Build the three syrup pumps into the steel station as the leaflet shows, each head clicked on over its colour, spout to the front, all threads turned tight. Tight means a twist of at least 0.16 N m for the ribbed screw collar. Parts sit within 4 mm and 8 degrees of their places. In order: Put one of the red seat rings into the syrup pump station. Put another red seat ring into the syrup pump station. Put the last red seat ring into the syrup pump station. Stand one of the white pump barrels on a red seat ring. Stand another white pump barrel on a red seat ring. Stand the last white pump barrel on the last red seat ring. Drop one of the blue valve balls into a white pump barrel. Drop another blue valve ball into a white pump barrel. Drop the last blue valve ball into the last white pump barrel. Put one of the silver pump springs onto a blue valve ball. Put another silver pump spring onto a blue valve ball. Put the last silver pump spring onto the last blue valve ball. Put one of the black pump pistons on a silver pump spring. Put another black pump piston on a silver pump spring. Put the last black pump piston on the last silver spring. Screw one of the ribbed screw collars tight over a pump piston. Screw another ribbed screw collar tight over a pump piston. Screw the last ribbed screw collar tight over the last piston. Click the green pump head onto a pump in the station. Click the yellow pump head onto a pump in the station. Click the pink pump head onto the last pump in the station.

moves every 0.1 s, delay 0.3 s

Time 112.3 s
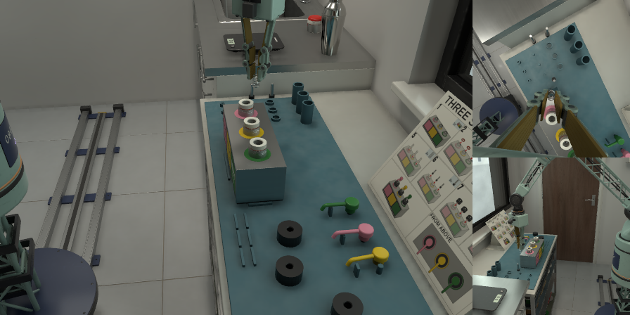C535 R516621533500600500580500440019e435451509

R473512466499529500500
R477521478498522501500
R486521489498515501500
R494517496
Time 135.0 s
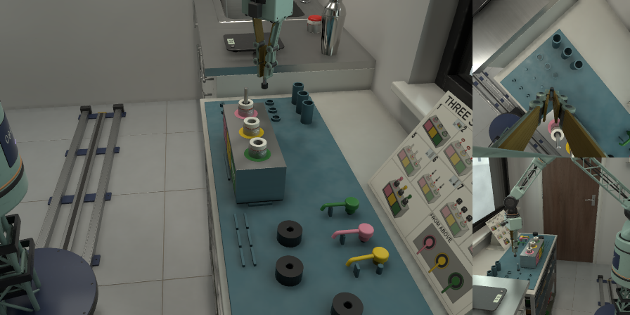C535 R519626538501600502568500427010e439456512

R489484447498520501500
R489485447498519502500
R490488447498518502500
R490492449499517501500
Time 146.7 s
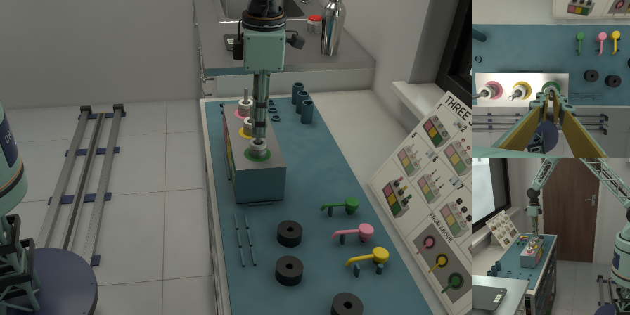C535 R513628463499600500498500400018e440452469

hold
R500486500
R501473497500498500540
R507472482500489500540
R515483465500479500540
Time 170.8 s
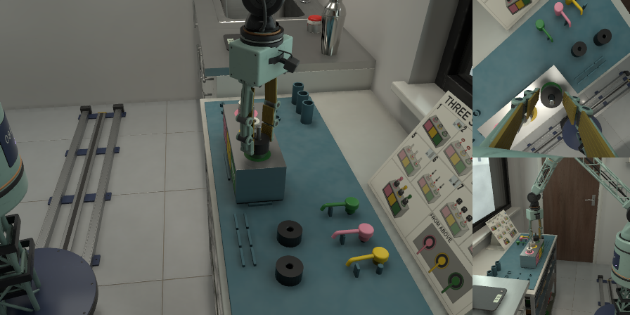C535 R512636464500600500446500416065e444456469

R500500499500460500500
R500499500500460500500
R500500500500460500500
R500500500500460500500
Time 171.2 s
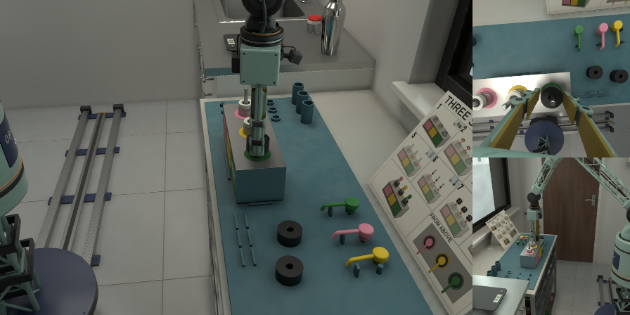C535 R512637464500600500506500400065e443456469

R500500500500461500500
R500500500499460500500
R500500500499460500500
R500500500500460501500
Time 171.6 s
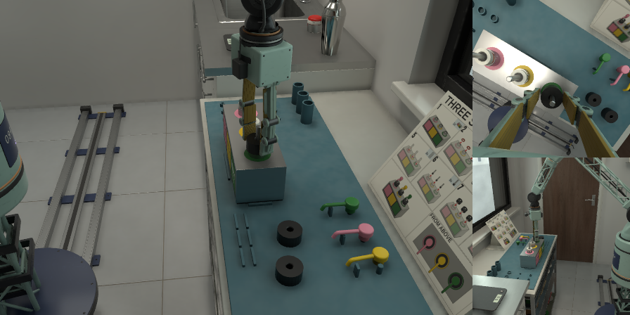C535 R512636464500600500562500422065e443456469

R500500500500460501500
R500500500500461500500
R500500500500460500500
R500500500500469500484
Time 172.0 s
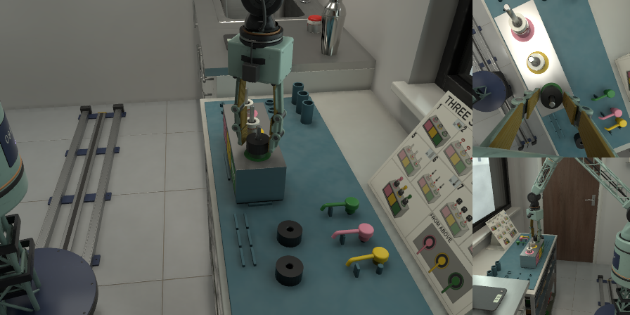C535 R512636464500600500596500472065e444456469

R500501500500486500500
hold
R500500500500500500500
hold
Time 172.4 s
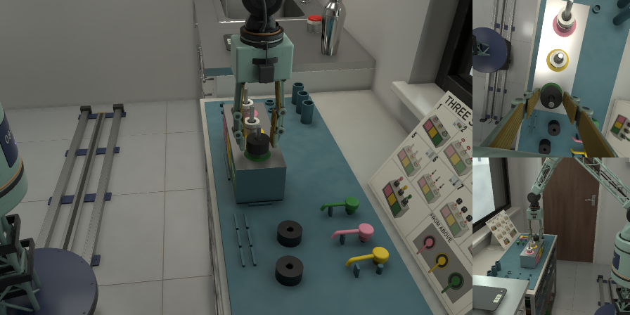C535 R512636464500600499597500522064e443456469

hold
R500500500500510500493
R500500500500526500504
R499500500500537500500
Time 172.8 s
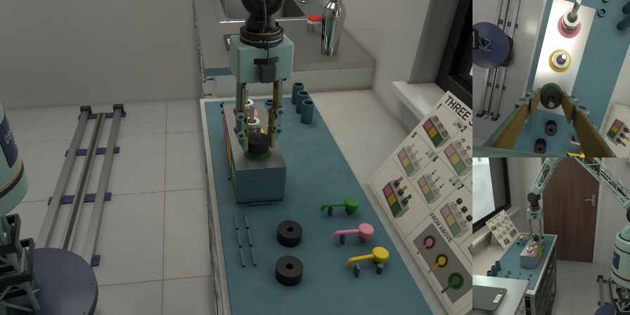C535 R512636464500600499597500523054e443456469

R499500500500540500500
R499500500500540500500
R499500500500540500500
R499500500500540499500
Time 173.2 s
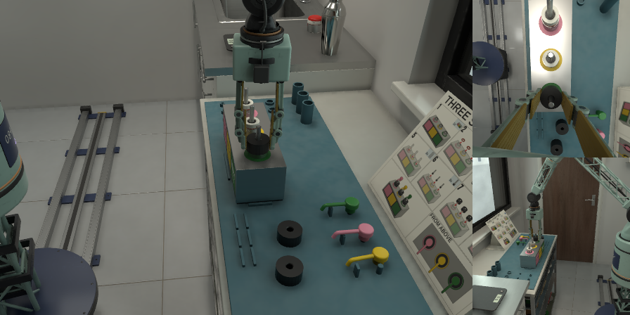C535 R512636464500600499598500482054e444456469

R499500500500540499500
R499500500500540500500
R498500500500540500500
R498500500500540500500
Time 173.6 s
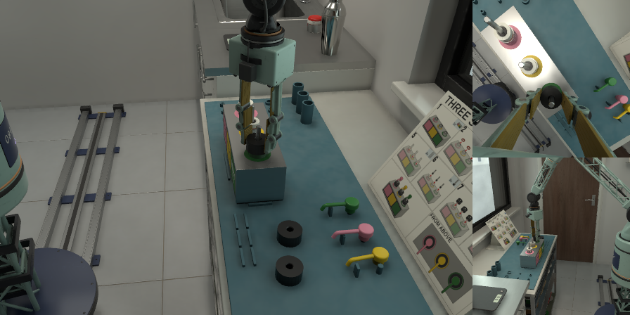C535 R513637464500600500570499428054e444456469

R498500500500540500500
R498500500500540501500
R498500500500540500500
R498500501500540500500
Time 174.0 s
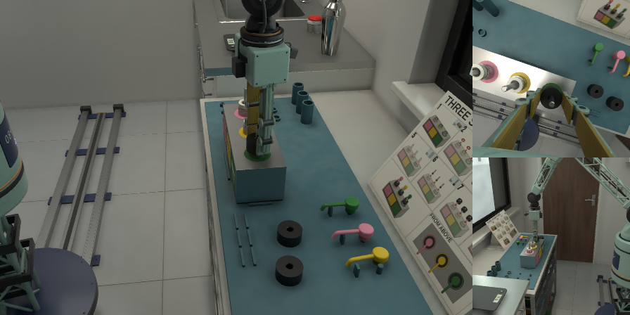C535 R513637464501600500516500401054e444456469

R498500501500540500500
R499500501500541501500
R498500501501541501500
R499500501501540500500
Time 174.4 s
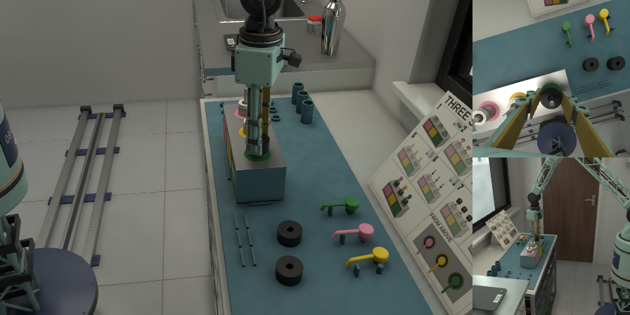C535 R513637464501600499456500410054e443456469

R499500501500540500500
R499500501500540500500
R499500501501540500500
R499500501501540500500
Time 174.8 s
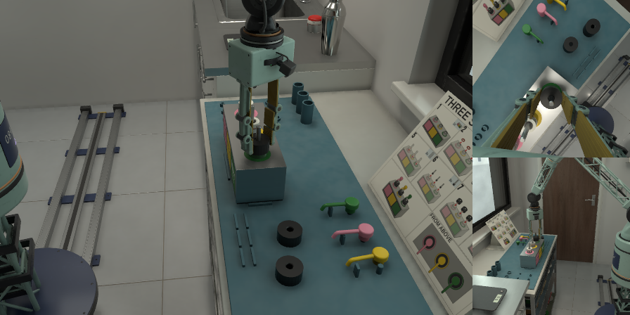C535 R512637463500600499412500453054e444456470

R499500501501540500500
R499500501501540499500
R499500501501540499500
R500500501500541499500
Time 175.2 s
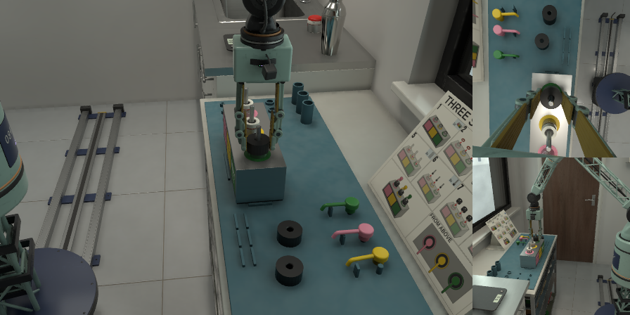C535 R512637463500600499401500512054e444456469

R500500501500540500500
R500500501500540499500
R500500501500540499500
R500500501500540499500
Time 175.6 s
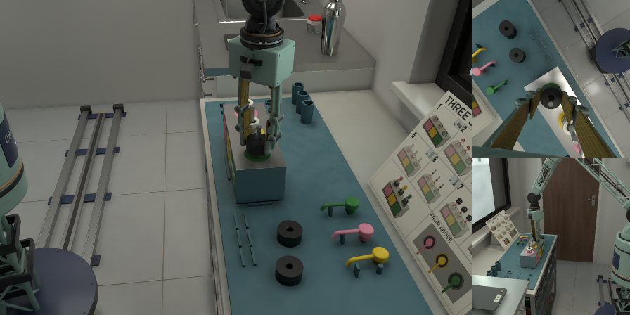C535 R512637464500600499426500567054e444456469

R500500501500528500500
R500500501500511500500
hold
hold
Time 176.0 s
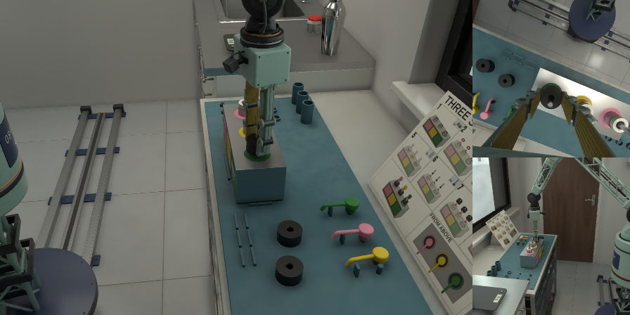C535 R512637464500600500476500597054e444456469

R500500500500500500500
hold
hold
hold
R500500500500500500511
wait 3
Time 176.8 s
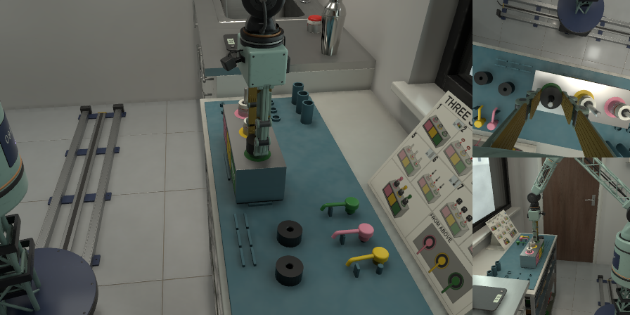C535 R512637464500600500481500598054e444456469

R500500500500497500500
R500500500500482500500
R500500501500467500500
R500500501500461500500
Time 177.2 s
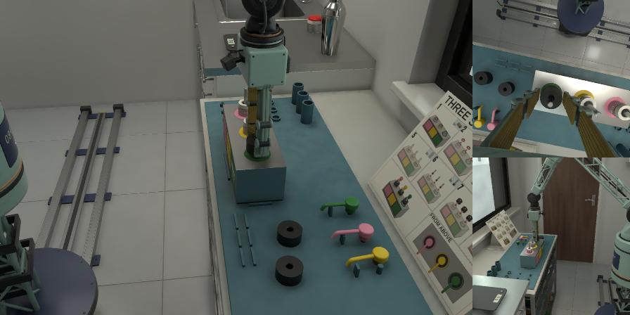C535 R512637464500600500479500598065e444456469

R500500500500460500500
R500500500500460500500
R500500500500460500500
R500500500500460500500
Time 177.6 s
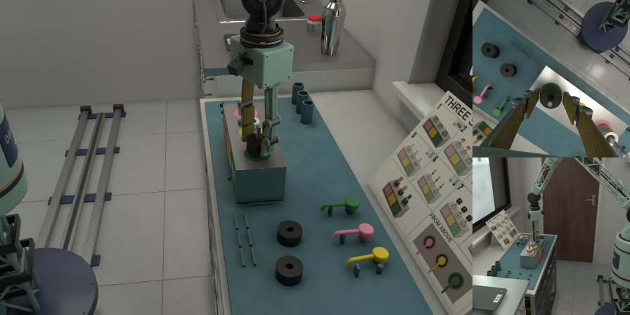C535 R512637464500600500431500572065e444456469

R500500500500461500500
R500500500500461501500
R500500500500460501500
R500500500500460500500
